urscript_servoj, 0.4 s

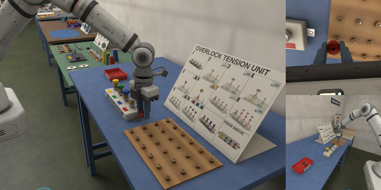R joints 42 42 87 0 52 -43, 509 -408 67, -1 0 -100, 2 -100 0, 27. Torso joints 530. Camera 79 -982 497, 54 72 -44, 80 -60 -1
servoj([0.7368, 0.7335, 1.5125, -0.0021, 0.9038, -0.7577])
rq_move(191)
set_torso([0.530])

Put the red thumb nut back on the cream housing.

servoj([0.6784, 0.6616, 1.5730, -0.0044, 0.9145, -1.5347])
rq_move(254)
